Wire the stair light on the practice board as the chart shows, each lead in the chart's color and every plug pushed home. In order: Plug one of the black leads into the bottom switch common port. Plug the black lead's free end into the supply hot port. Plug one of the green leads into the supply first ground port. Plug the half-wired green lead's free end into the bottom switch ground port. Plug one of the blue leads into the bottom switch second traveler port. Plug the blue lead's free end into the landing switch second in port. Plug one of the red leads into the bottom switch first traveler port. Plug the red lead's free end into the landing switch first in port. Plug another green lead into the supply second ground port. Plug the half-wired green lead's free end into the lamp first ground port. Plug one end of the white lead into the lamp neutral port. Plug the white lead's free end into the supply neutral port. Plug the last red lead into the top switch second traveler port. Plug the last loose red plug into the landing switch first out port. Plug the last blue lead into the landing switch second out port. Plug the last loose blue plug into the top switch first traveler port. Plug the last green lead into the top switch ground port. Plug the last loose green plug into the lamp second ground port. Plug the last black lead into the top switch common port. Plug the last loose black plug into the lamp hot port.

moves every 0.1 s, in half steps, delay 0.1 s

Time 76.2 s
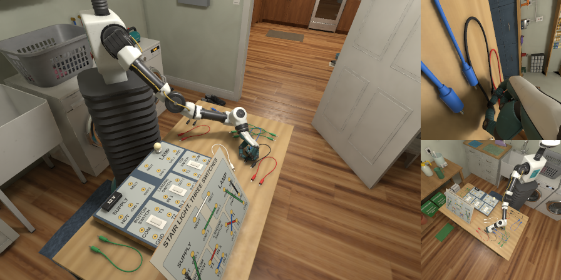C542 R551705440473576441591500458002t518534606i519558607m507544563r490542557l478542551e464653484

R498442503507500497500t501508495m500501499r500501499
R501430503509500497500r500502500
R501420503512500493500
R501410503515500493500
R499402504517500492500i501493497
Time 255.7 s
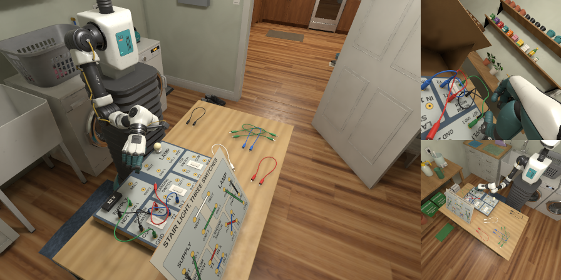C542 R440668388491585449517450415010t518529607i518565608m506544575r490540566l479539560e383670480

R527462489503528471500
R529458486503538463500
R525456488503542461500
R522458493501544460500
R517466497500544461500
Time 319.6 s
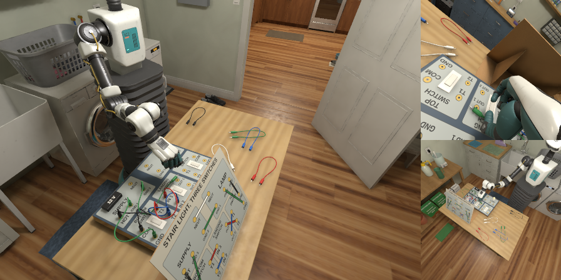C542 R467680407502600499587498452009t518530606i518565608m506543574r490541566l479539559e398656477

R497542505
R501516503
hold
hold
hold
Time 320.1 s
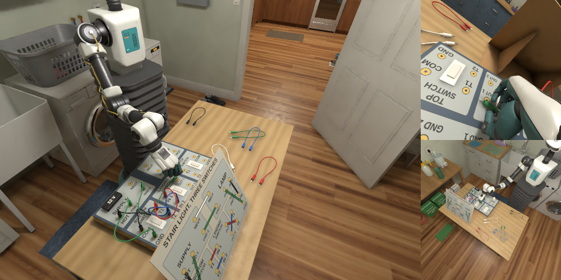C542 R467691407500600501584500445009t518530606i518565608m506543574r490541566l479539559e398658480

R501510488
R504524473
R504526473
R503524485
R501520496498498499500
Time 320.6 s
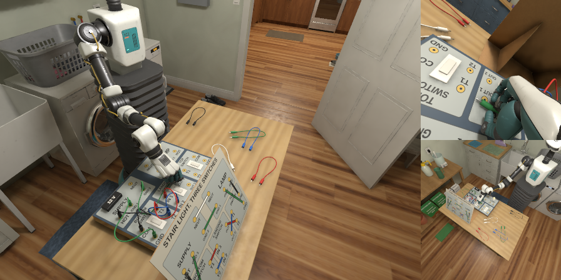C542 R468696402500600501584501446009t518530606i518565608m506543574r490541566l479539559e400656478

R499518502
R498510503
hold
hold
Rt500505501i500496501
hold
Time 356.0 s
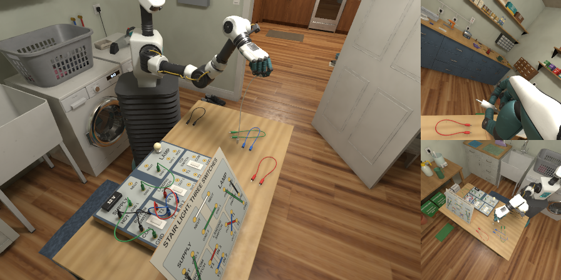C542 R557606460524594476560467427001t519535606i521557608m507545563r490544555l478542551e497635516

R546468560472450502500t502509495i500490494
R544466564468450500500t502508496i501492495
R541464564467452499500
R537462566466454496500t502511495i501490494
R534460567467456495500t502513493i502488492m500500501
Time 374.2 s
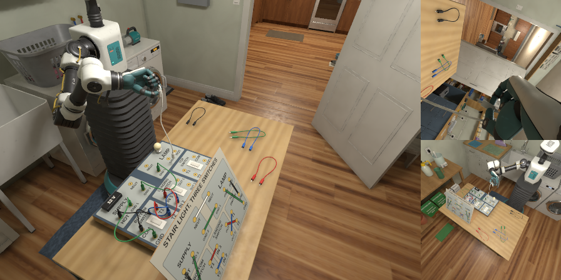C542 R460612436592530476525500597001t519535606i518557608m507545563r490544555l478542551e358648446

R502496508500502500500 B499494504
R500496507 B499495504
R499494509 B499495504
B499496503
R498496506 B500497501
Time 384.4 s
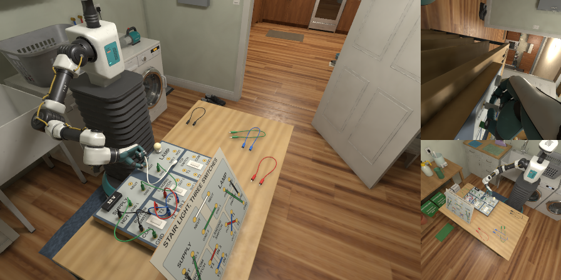C542 R438695423583553484515506599000t515536605i518558609m507545563r490543556l478542551e331660450

hold
hold
hold
R499504497t503512494i503486492
R498498499t501502499i501497499
R498496499t500498500i500501500
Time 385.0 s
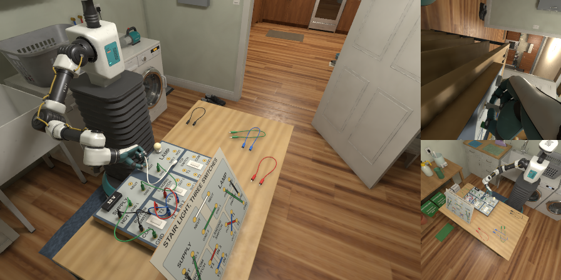C542 R438696422583554484515506599000t515536605i518558609m507545563r490543556l478542551e331660450

Rt500496501i500504500
R503490499500500500500t499495500i499504499
R504482501t500497500
R503478502t500500499
R502480501t500501500i500501500
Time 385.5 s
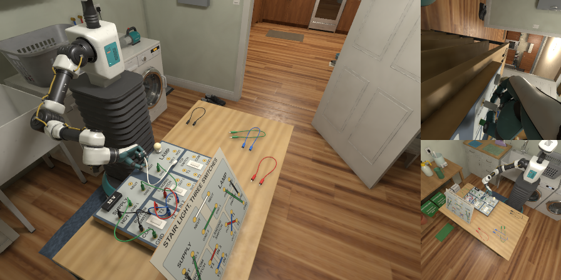C542 R438694422582554484515506599008t515531606i518563609m507545563r490543556l478542551e331659450

Rt501500501i500502500m500499504r500499504l500499503
Ri500501500m500499506
Rt502499500i500500499m500500506r500499503
Rt501499500m500500506r500497504l501498503
R499496504t501499500m500499505r500498504l500499503
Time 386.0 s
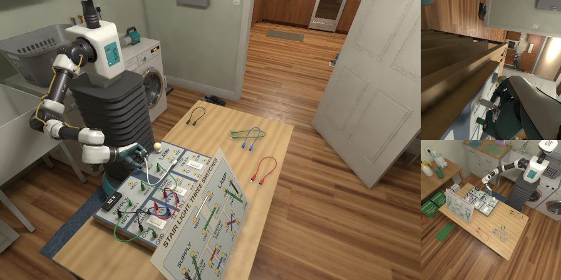C542 R438692421582554484515506599007t517532606i518564608m507544569r490541560l478541554e331658449

R500496507
R500498510m500500502r500500502l500500502
Rr500500502
Rr500500502l501500502
hold
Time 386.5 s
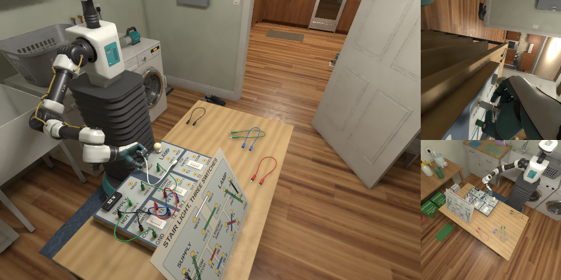C542 R438692423582554484515506599008t517531606i518564608m507544574r490540565l478540558e331658449

Rr500501501
Rt500505500i500495500l500499501
R500496500
R501496498i500495500
Rt500499500i500497500
Rt501504497i501493496m500500499r500500499l500500499
Rt502512493i503487492m500500497r500500497l501500497
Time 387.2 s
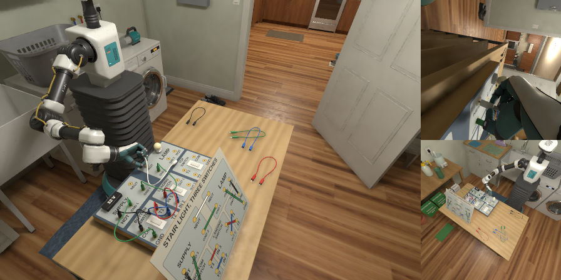C542 R438692422583554484515506599002t517534606i518559608m507544574r490540566l478539560e331659449

Rt503518489i504483488
Rt502517490m500500497r500500497l501501497
Rt502518490i503481487m500500497r500500497l501501497
R499502502m500500497
R501508503t502516491i504482489m500500497r500500497l500500498
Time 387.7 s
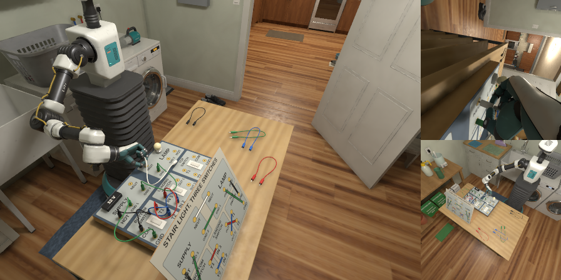C542 R438692422583554484515505599000t518536605i518558608m507544570r490540562l479540555e331659449

R501514503t502517490i504481487m500500497l500500498
R500518500m500500497r500501497l500500498
R498522499t504517490m500500497l500501498
R498526499
Rm500501498r499501499
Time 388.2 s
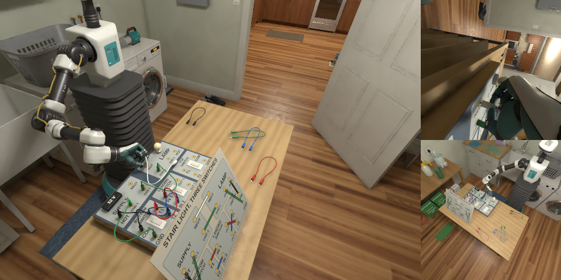C542 R439693423583553484515506599000t515537604i518558608m507544565r491541558l479540552e332660450

R498518499
Rr499501499l500501499
hold
hold
R498504499t502509496i502489495
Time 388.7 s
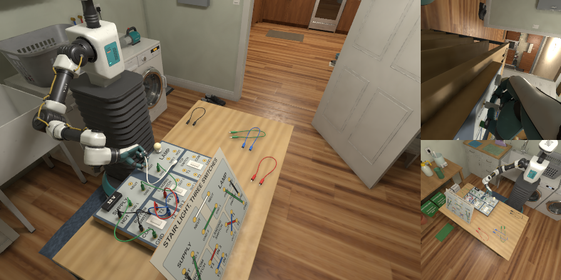C542 R439695422583554484515505599000t516537605i519558608m507545563r490542556l478542551e332660450

R498498499t500500499i500499500l500499501
R500498500t500498501i500502500
R500498500t500496500i500504499
R501492503
R501486503
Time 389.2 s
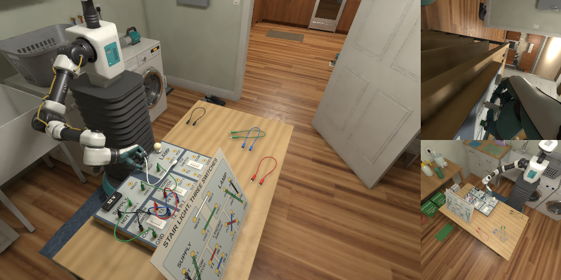C542 R438695422582554484515505599005t516534605i518562607m507545563r489542556l478541552e332660450

R501482503i499501500m500499503r500500502l501500502
R499482502t501499501m500499506
Rr500499506l501499505
Rt502499501m500500506r500499503l500499503
Rt501499501m500500506
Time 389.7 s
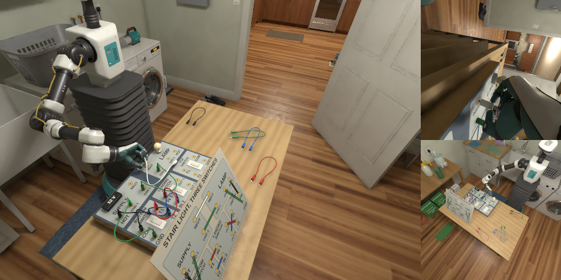C542 R438692422582554484515506599007t516532606i518563607m507544568r490541561l478540555e331658449

Rr500500502l500500502
Rt500505501i500496501r500499505l501499504
Rt500505500
R502496504i500495500l501500502
Rt500501500i500499500
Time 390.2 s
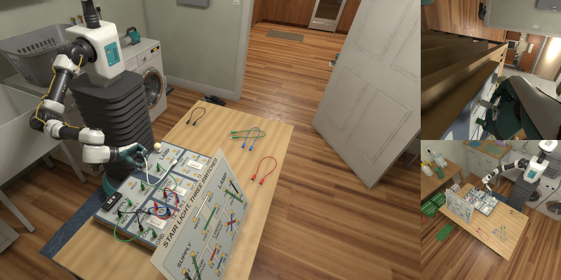C542 R438692422582554484515506599002t517535607i518560608m507544574r490540566l479539560e331658449

Rt501504497i502493496m499500499r500500499l500501499
Rt502512492i503486491m500500497r500500497l500500497
Rt502518488i504481487l501500497
Ri503482488m500500497r500500497l501501497
Rt502517490i504481488m500500497r500500497l501501497
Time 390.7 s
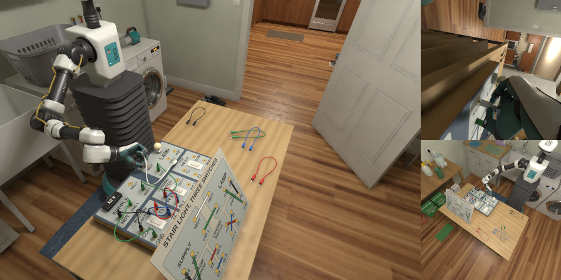C542 R439692422582554484515505599000t518537605i519559607m507544571r490540564l479539557e331659449

Ri504481488m500500497
Rt502515491i504482489m500500497r500500497l500500498
R499500502t502516491i504482488m500500497r500501497l500500498
R499506502t502517490i504481487m500500497l500500498
R499512502m500500497r500501497l500501498
R497516501l500501498
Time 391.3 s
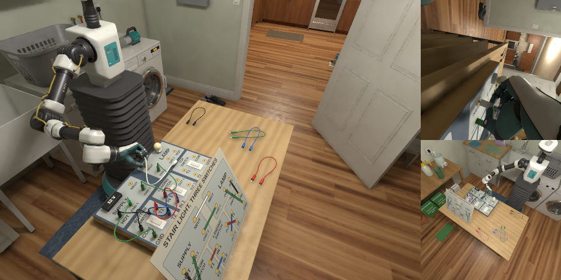C542 R439692422583554484515506599000t517537605i518558608m507544566r490541559l478540553e331659449

R497520501
R498526499m500501499r500501499l500501499
R498526499
hold
hold
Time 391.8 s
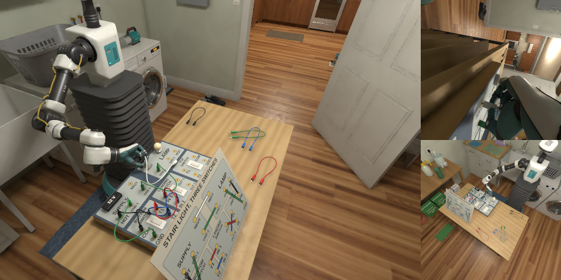C542 R438694422583554484515506599000t514537605i518559608m507545563r490542556l478542551e332660450

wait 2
Rt505516491i504482488r500501500
R500504500t503508496i502490495
R500498500t500499500i501500500r500499500
R500496500t500498500i500502500r500499500
R500498500t499496502i499504500
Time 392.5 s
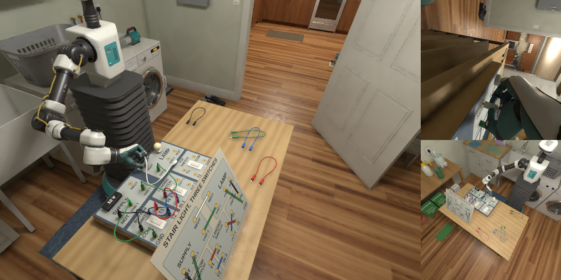C542 R438694422583554484515505599000t515536605i519559608m507545563r490542556l478542551e332660450

R502494501
R501488503t500498500
R501484503t501500499m500499503r500499502l500499501
R499486502t502499500m500500506r500498503l501497503
R501490503t502499501m500500506r500499506l500499504
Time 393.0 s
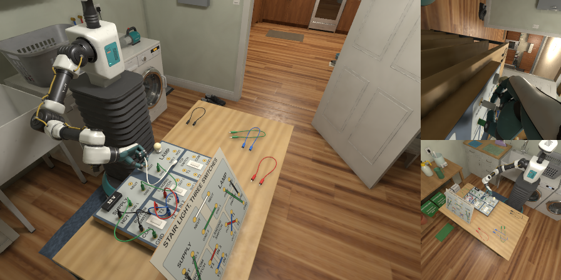C542 R438693422582554484515506599006t514533606i518563608m507544564r490541557l478542551e331659449

R501494503t502498501m500500506l500499503
Rm500499505r500500503l500501504
Rr500500502l501499504
Rt501505500i501494500m500500503r500500504l501499504
hold
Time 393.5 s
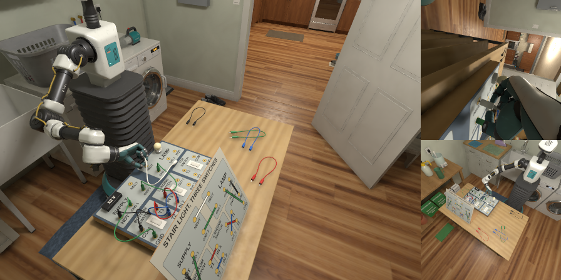C542 R438692422582554484515506599007t517531607i518563608m507543573r490540563l478540557e331659449

R501496506i500494500
Rt500498500i500499499
R501498503t501506496i502492495m500500498r500500498l500500499
Rt501514491i503486490m500500497r500500497l501500497
Rt502519488i504482487m500500497
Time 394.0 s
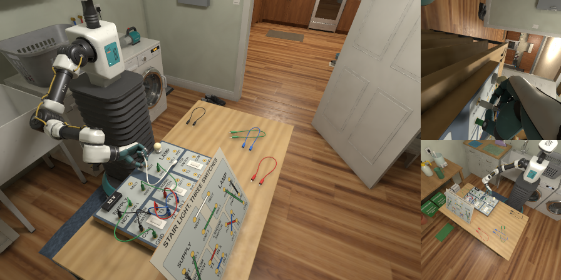C542 R439692422582554484515506599002t518534606i519558608m507544574r490540566l479539559e331659449

Rt502519489i503481487m500500497r500500497l501501497
Rm500500497r500500497
Rm500500497r500500497l500500498
Ri504480487m500500497r500500497l500500498
R499500502m500500497l500500498
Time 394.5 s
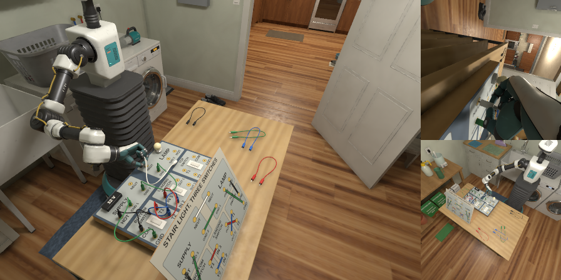C542 R439692422583554484515505599000t518536605i519558608m507544569r491540561l479540555e331659449

R499506502m500500497r500501497l500501498
R498512499
R498516499m500500497l500501498
R498520496m500501498r499501499
R498524496
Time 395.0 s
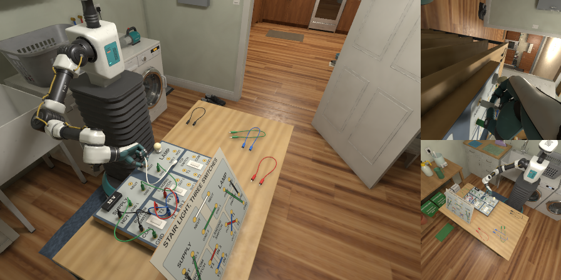C542 R439693422583554484515506599000t516537605i518558608m507544565r491541557l479541552e332659450

R498524496
R499518497m500501499r500501499l500501499
hold
hold
R499506497
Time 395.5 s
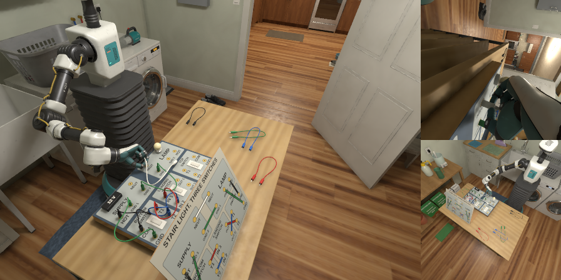C542 R439694422583554484515505599000t516537604i518558608m507545563r490542556l478542551e333660450

R499498497
R499494497
R499492497
hold
hold
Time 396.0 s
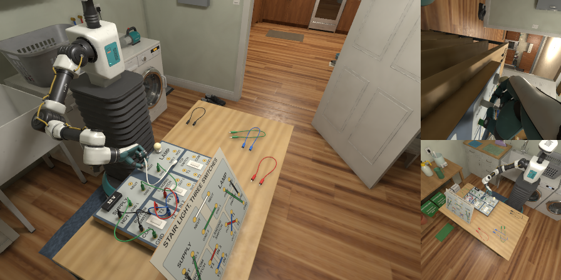C542 R439694422582554485515505599000t517537605i518558608m507546563r490542556l478542551e332660450

Rt501513493i503484490r500501500
Rt500505498i501494497
Rt500499500i500501500r500499500
Rt500496502i499503500r500499500
Rt500494501i499504499
Rt500493500i499505498m500499505r500499504l500498504
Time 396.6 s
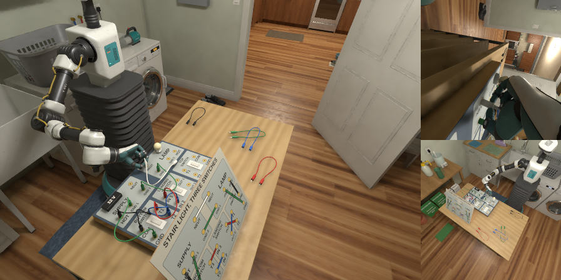C542 R438693421583554484515505599004t518534606i518562609m507546563r490542556l478542551e332659450

Rt500496500m500498507l500499503
Ri500501499m500498507r500499507l501498505
Ri500499500m500500506
Rm500500505r500500504l500500502
Rl500500502
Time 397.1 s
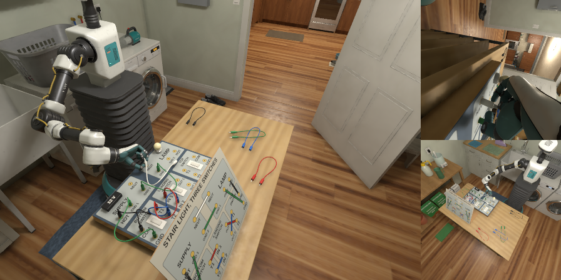C542 R438693421582554484515506599010t518529606i518565607m507544572r490540563l479539556e332659449

Rr500500502l500499502
R498496503m499500501l501499503
R489490505l500500502
R480482508
R470466509
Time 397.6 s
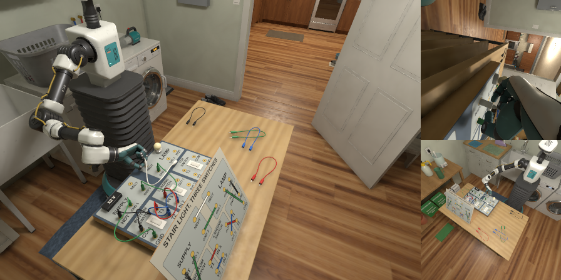C542 R437692422582554484515506599009t518529606i518565607m506543574r490540566l479539559e331658449

R466448508
R474424506502500504500
R488406507505500511500
R504392505510504521500
R515390503513512531500
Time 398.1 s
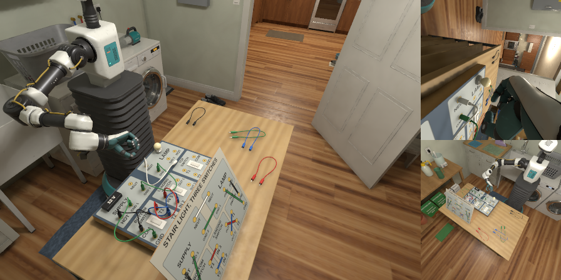C542 R431675423579559485516504599009t518529606i518565607m506543574r490540566l478539559e321638442

R528406502513524533500
R539426503513536533500
R554448503515548527500
R564470505515554520500
R569486509518556512500
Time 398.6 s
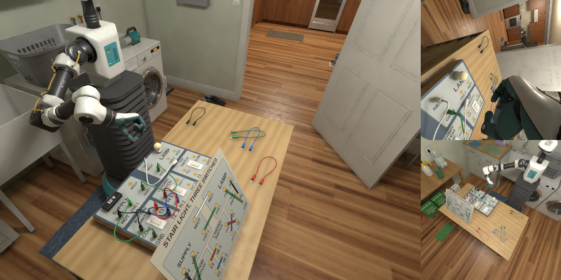C542 R440655422553581475544499590010t518529606i518565607m506543574r490540566l478539559e339648442

R570496511520558506500
R563504514521558505500
R558512515522556503500
R553520515525556503500
R546528514524554504500
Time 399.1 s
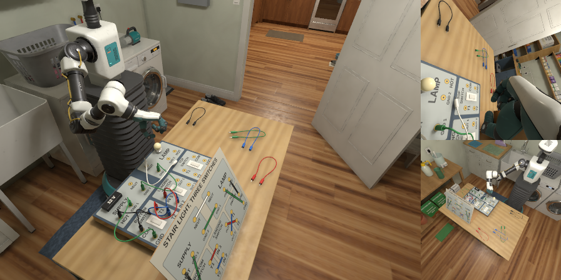C542 R456656425532590470583488554010t518529606i518565607m506543574r490540566l478539559e366663454

R540534513524554504500
R534542511524554507500
R525550510525554510500
R516556509524554511500
R508564506523554513500
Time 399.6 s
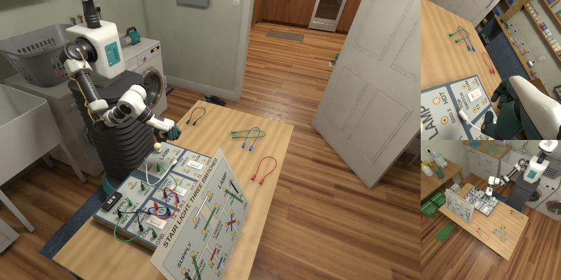C542 R465667428513597482599487504010t518529606i518565607m506543574r490540566l478539559e382670469

R502568504519552515500
R498572503514542515500
R496570502509530511500
R494556501504516505500
R496538502
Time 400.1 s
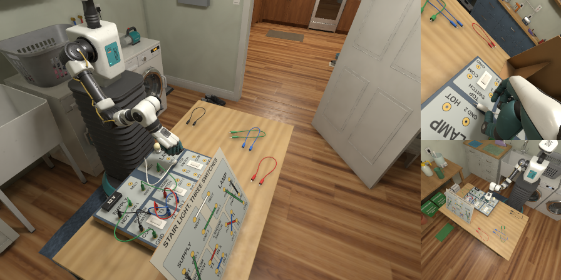C542 R465686428497600495594501466010t518529606i518565607m506543574r490540566l478539559e388674479

R498518503
hold
hold
hold
R505510486501502498500
R509522472503502499500
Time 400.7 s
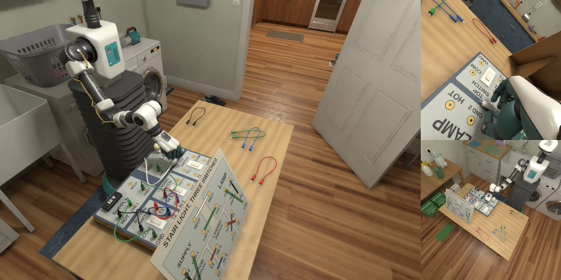C542 R464690429497600494594500465010t518529606i518565607m506543574r490540566l478539559e386676481

R508524474503500499500
R505522486
R501520496
R499516502
R498508503
